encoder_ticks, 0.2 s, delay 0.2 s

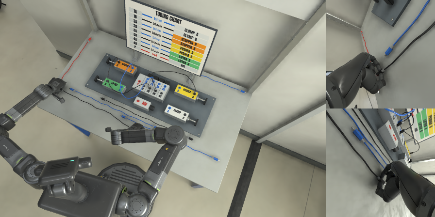R joints 95 18 -109 120 56 -106 109, 389 -91 818, -11 -33 -94, 98 -22 -4, 3, tips 17 34 106, 19 58 106, 7 45 64, -10 41 58, -22 41 53. L joints 80 74 -88 91 56 -46 14, 538 493 819, 3 35 -94, -98 20 4, 2, tips 17 -34 106, 19 -57 107, 7 -45 64, -10 -42 58, -21 -41 52. Torso joints 233. Base. Camera 114 -304 2094, 35 9 -93, 27 -96 0
3125,2249,809,3413,2680,847,3293,3,17,34,106,19,58,106,7,45,64,-10,41,58,-22,41,53,2959,2885,1046,3088,2690,1522,2206,2,17,-34,106,19,-57,107,7,-45,64,-10,-42,58,-21,-41,52,233,0,0,2048

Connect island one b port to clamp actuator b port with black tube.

3171,2126,741,3292,2815,799,3208,0,18,36,104,19,56,106,7,44,65,-10,42,57,-21,41,52,2948,2851,1021,3156,2433,1400,2305,1,17,-36,105,19,-54,106,7,-45,64,-10,-42,57,-21,-41,53,232,0,0,2048
